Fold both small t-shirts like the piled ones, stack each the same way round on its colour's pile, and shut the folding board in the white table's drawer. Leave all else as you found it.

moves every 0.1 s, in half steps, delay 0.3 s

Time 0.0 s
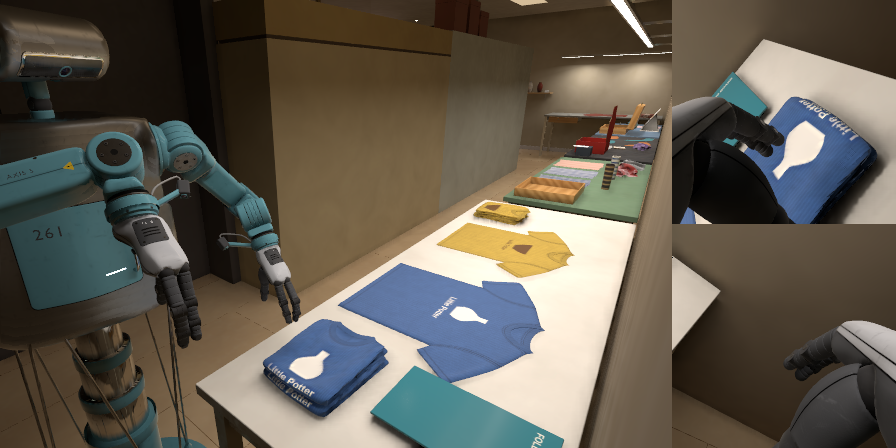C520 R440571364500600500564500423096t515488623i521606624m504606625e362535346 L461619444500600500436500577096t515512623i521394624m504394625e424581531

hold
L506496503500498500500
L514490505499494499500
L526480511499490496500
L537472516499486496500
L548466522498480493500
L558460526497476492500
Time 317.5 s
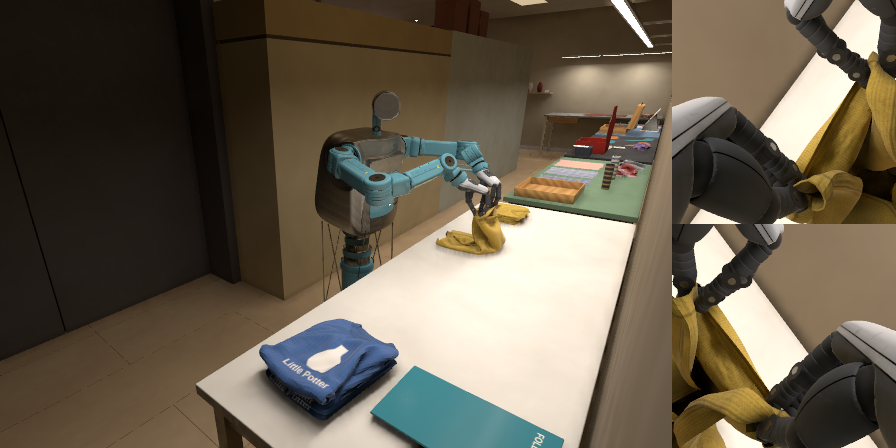C520 R622610591517598495595482473001t515533624i522548625m503550626e525581568 L642610615508598484455518587000t514461624i522451625m508451625e644574716

hold
hold
hold
hold
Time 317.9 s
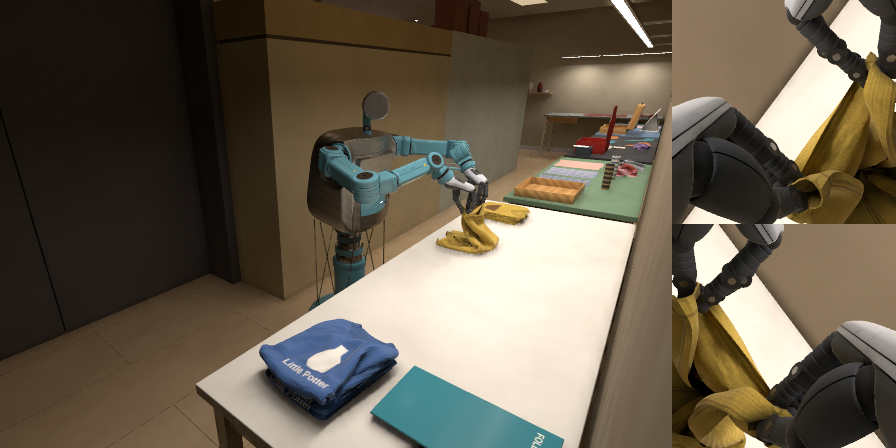C520 R618611595517598495595482473001t515533624i522548625m503550626e522581571 L638611619508598485455518587000t514461624i522451625m508451625e641574718

hold
hold
hold
R494504503499500496500 L496504504496500499500
R490510507497500492500 L492510509491500494500
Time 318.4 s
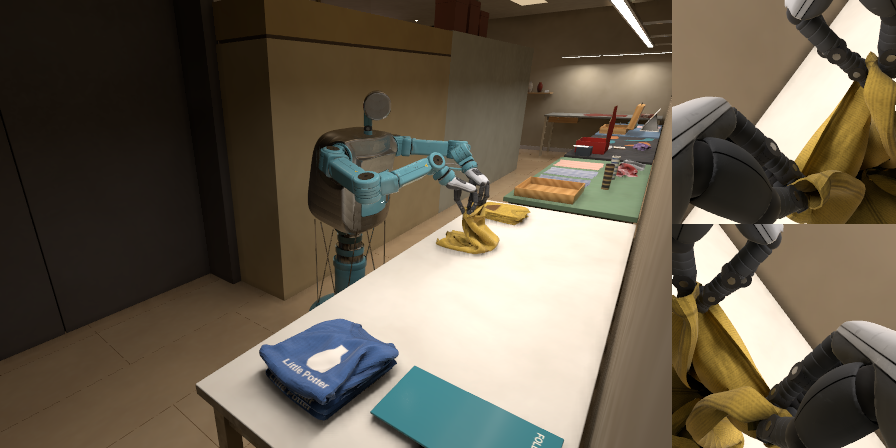C520 R618611594517598495595482473001t515533624i522548625m503550626e522581571 L638611618508598485455517587000t514461624i522451625m508451625e641574718

R485516510495500485500 L488516513486500492500
R482518513494500480500 L482520516481500490500
R475526517492500476500 L478526520477502489500
R472530520492498473500 L475530523476502488500
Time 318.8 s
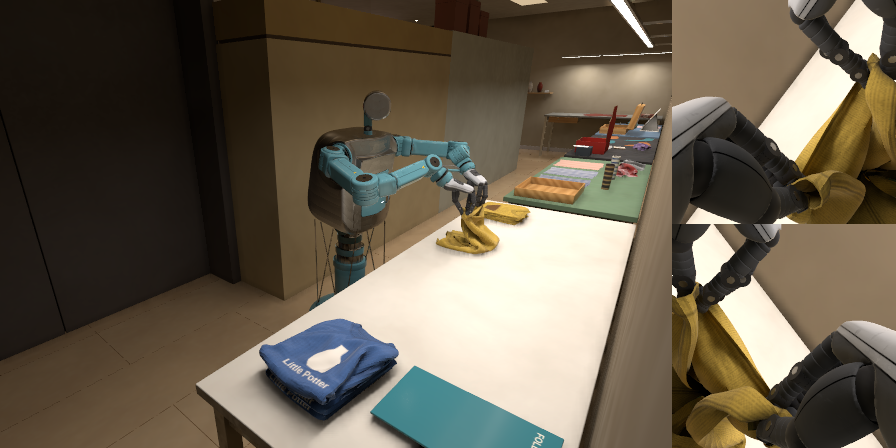C520 R616612596523597493593476474001t515533624i522548625m503550626e519584570 L636612620512597479455524586000t514462624i522452625m508451625e642577721

R471534519494498472500 L475534523474502486500
R472536517494500472500 L475536520474502486500
R476540516494500475500 L478540520476500488500
R479540516494500477500 L481540517479500490500
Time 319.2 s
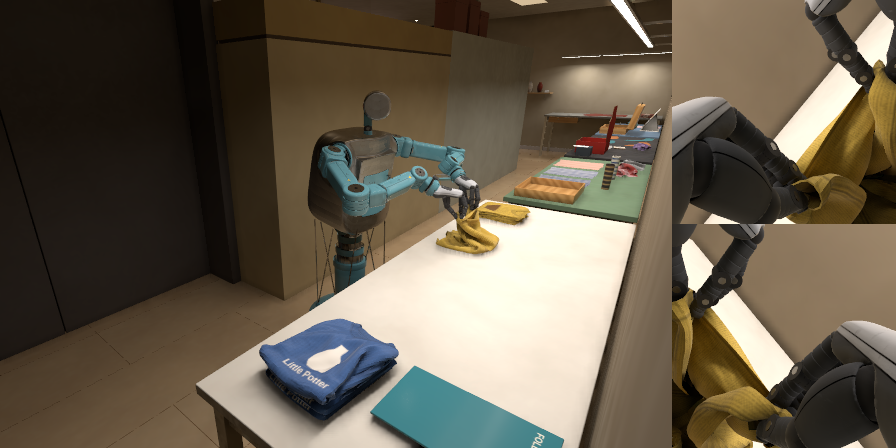C520 R611618599541590489587457476001t515533624i522548625m503550626e509594569 L631618624520590462459543581000t514462624i522452625m508451625e641587730

R482536513494500480500 L483536514481500490500e482542524
R485530510494500483500 L486530512484500490500
R489524506496500487500e479524510 L489522509487500493500
R493518504498500490500e486516506 L493518507493500496500
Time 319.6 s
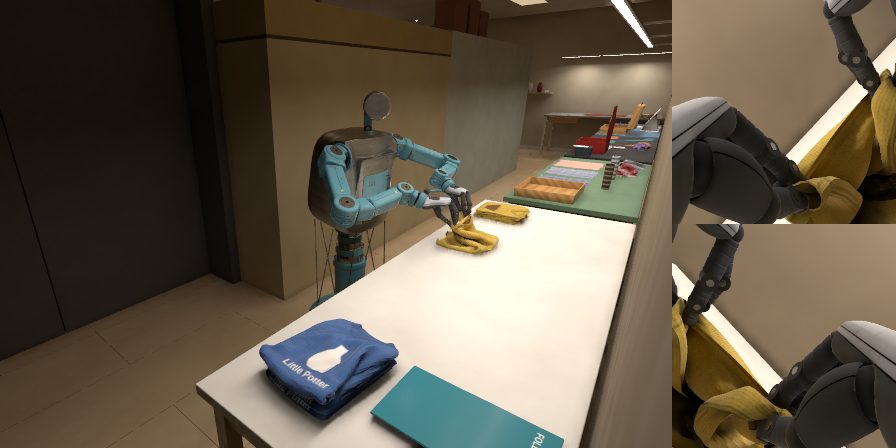C520 R607626603556581485578442478001t515533624i522548625m503550626e501605573 L627626627526581448463558573000t514462624i522452625m508451625e637598737

L497508503496500499500
R499502501499500499500 L499502501
hold
hold
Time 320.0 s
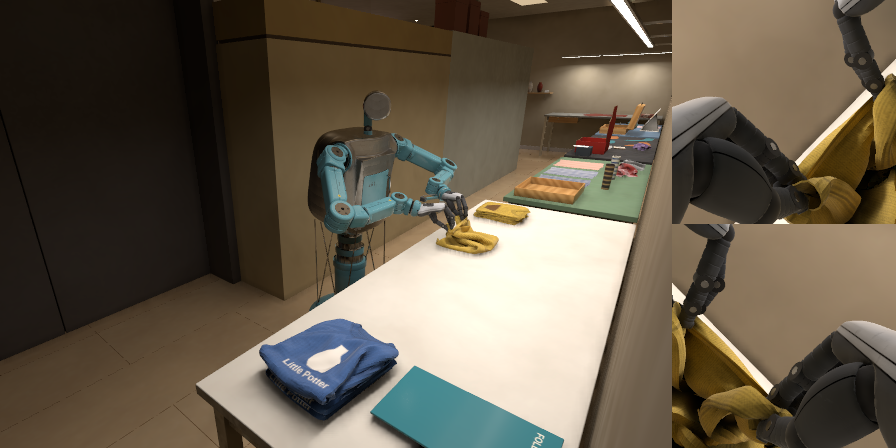C520 R606630604562577483574436479001t515534624i522548625m503550626e497609574 L626630628529577443465564569000t514462625i522452625m508451625e635603739

hold
hold
hold
L503500500
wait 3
R499506501500500497500 L499506501499500499500
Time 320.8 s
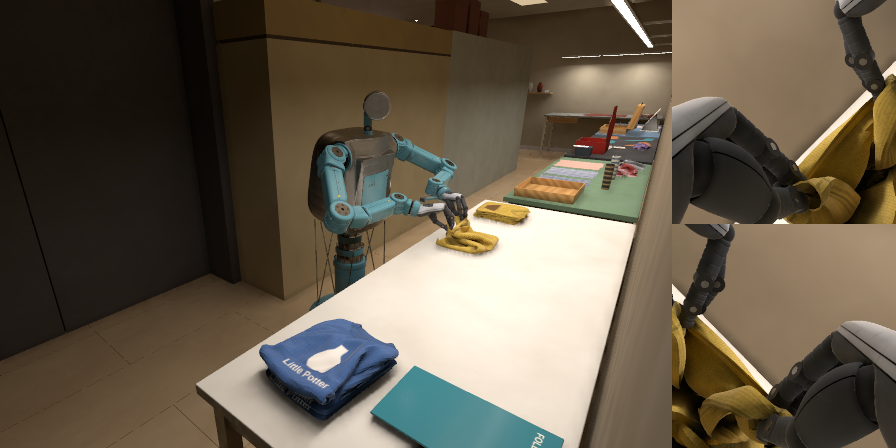C520 R606630604562577483574436480001t515534624i522548625m503550626e497609574 L626630628529577443465564568000t514462625i522452625m508451625e635603740

R496512501499500496500 L497512503496500496500
R494518503498500493500 L493518504493500496500
R494522503498500490500 L492524506490500496500
R492530506496500487500 L493530507489500495500
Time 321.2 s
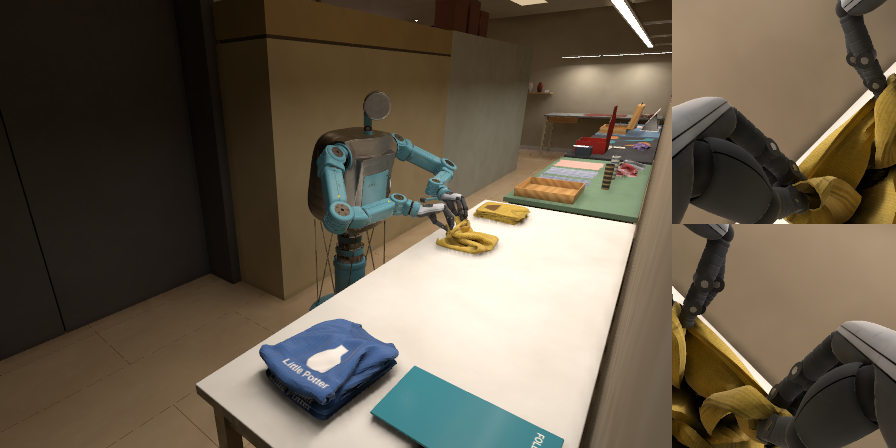C520 R605631604563576483573435480001t515534624i522548625m503550626e496610575 L626631629530576442466566568000t514462625i522452625m508451625e634604740

R490534507497500486500 L492532509487500493500
R492532506497500486500 L492532509489500495500
R493526504497500489500 L493528507490500496500
R494520506497500492500 L494520506493500496500e490512504
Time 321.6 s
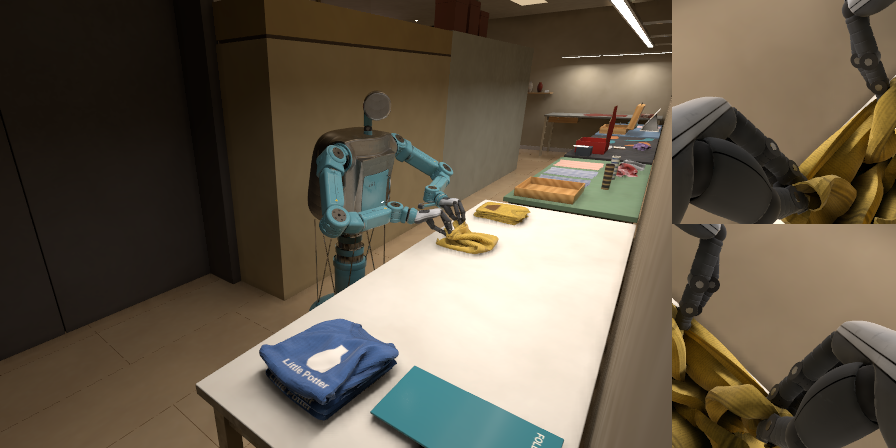C520 R604637605569570481567428482001t515534624i522548625m503550626e492616579 L624636630532569436469572562000t514462625i522452625m508451625e630610743

R496514504 L494514503494500497500
R497508503500500497500 L497508503
hold
hold
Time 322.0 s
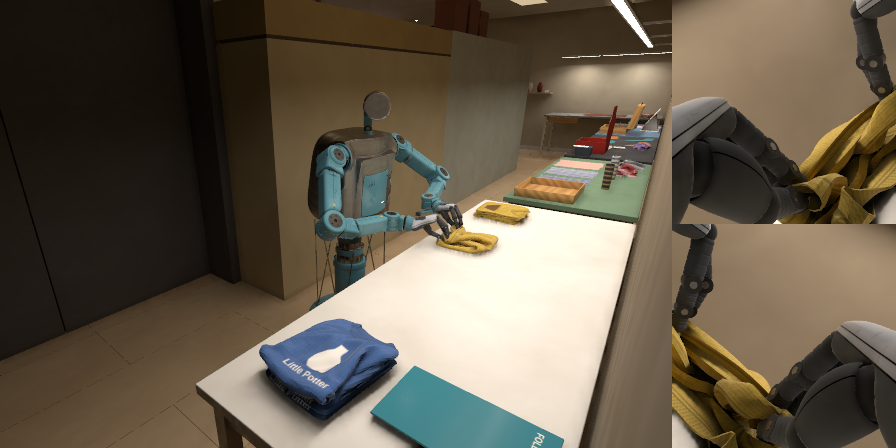C520 R603641606574565480562424483001t515534624i522548625m503550626e490620582 L623641631534564432471576558000t514462625i522452625m508452625e628614744

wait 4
R501498499
hold
hold
hold
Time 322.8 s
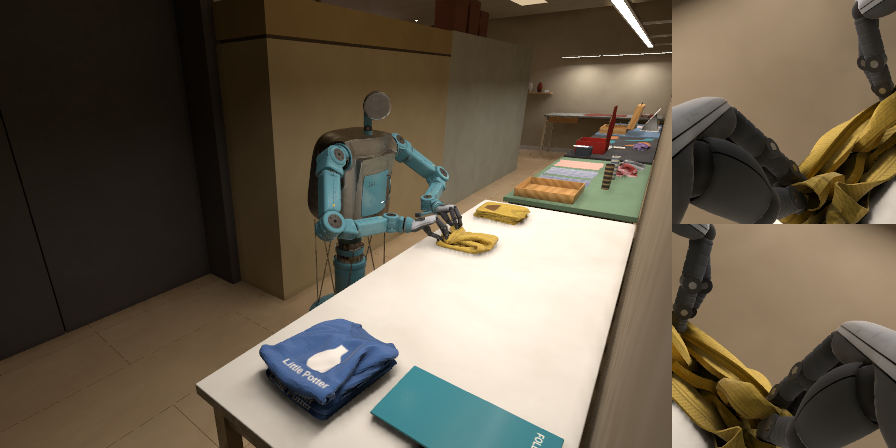C520 R603641606574564480562423483001t515534624i522548625m503550626e489620582 L623641631534564432471576557000t514462624i522452625m508451625e627614745

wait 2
Rt504533486i496479489m502488493 Lt505468485i496520490m497510494
Rt502521493i498492496m501497496 Lt504482492i498507496m497502497
Rt501503498i499510501m501510498 Lt502501498i500490501m497489500
Rt500494500i500517500m502515499 Lt502510500i500482501m498485500
Rt501491500i500514499m501515500 Lt503513501i499482500m499485500
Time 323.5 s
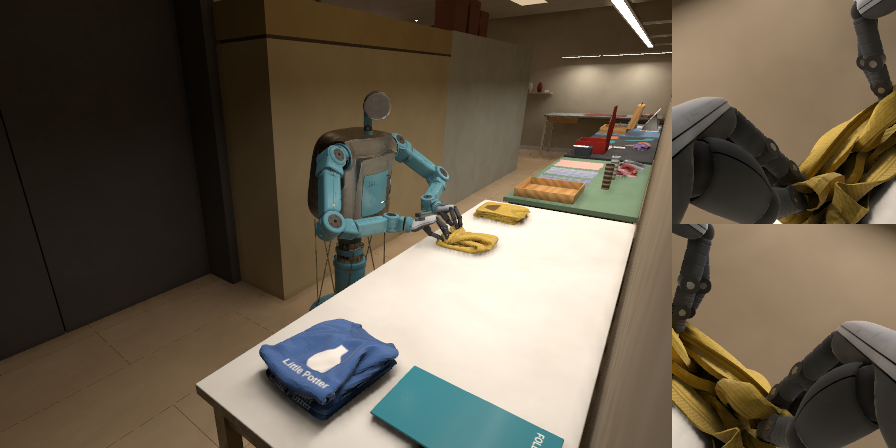C520 R603641606574564480562423483001t515534624i522549625m502550626e489620582 L623641631534564432471576557000t513462624i522452625m506451625e627614745

Rt500490501i500512499
Rt500496500i500505500m500503500 Lt500505501i499496500
Ri500501500 Lt500501500m500499501
Rm500499500
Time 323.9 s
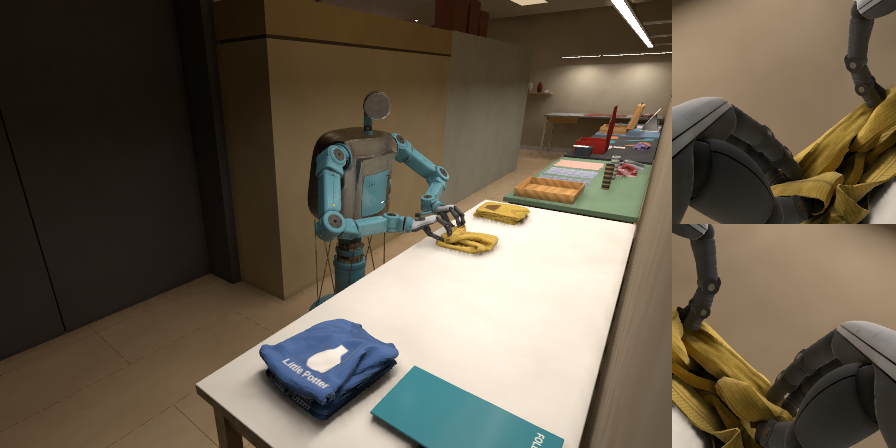C520 R603641606574564480562423483023t515528624i521565625m504567625e489620582 L623641631534564432471577557023t516472624i521434625m504435625e627614745

Ri500499500
Rt500502500
Rt500506499i500498499m500499499
Rt501510498i500496499m500497499
Rt501508498
R499500501t500504499 L499500501
R493500504t500500501 L496500504
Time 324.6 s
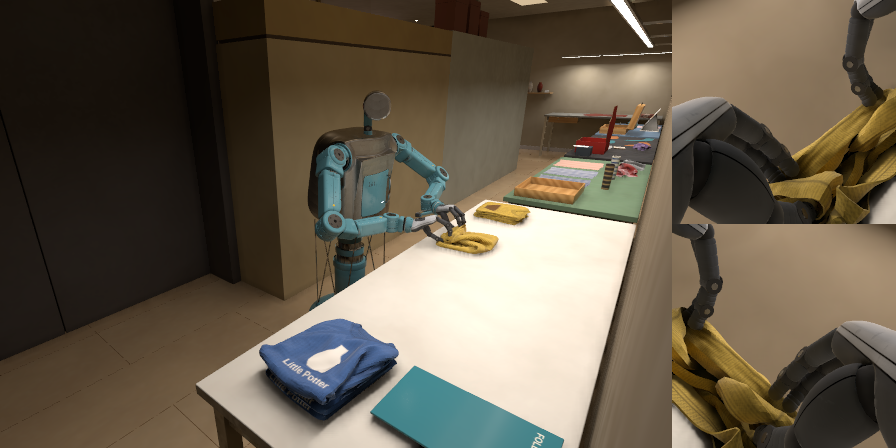C520 R603641606574564480562423483021t515530623i521565624m504566625e489620582 L623641631534564432471577557024t516473624i521433626m504434626e627614745

R485500507t499497501i500501500e493494496 L490500513
R478500509i500501501m500500501 L486498520
R470494510500500503500t500497501 L482494527503500500500
R465488513502500507500i500501501 L479486530506500503500
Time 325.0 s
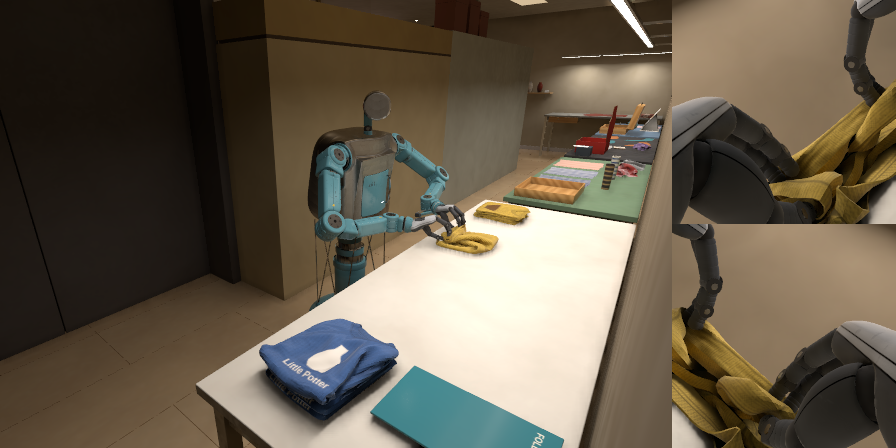C520 R602641606574564480562423483013t516535623i521563624m504564624e489620582 L622641632534564432471577557024t516473624i521433626m504434626e627614746

R470478510505500515500t500498501 L485478527513500507500
R484472502508500527500t500495500i500502500m500502500 L496472516524500512500
R496464493509500534500t500496500 L503466506531500516500
R501458490509500537500m500502500 L510458501533500518500e539442477
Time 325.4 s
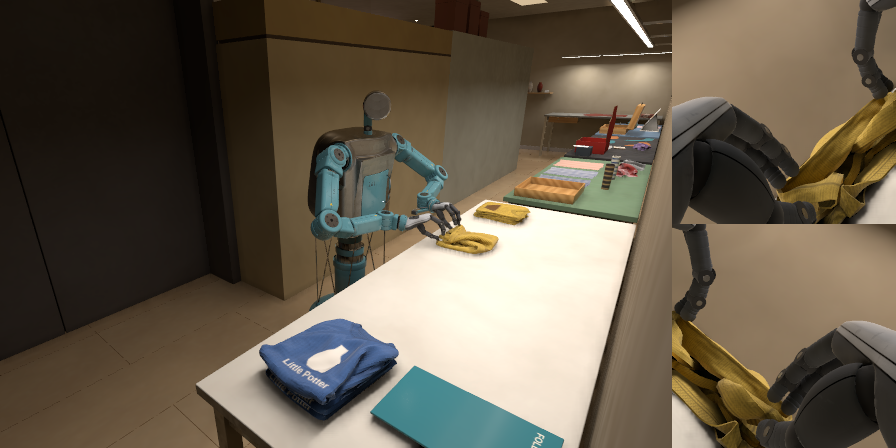C520 R595639609571567480565426482017t515532624i521564625m504564625e485617580 L618639638533567434470574560024t516473624i521433626m504434626e628612750

R504456490509500537500 L513456498534500516500e539436468
R510460487509500537500 L515460493534500516500e536436463
R515464484511500535500 L520464488533502518500
R521466478511498535500 L527466484533502518500
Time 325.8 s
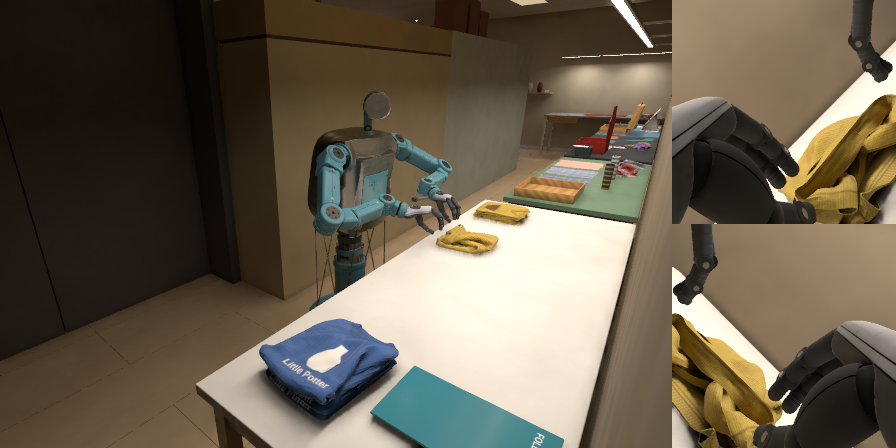C520 R594632608553583485580445478023t515528624i521566625m504566625e492607573 L619632640525583451462555574024t516473624i521433626m504434626e635600745

R524464476509498537500 L529464481534500516500
R526462473509500537500 L529462478534500516500
R528460474511500538500e558440495 L532462478534500519500
R528460474512500537500e558440500 L534460477533500518500
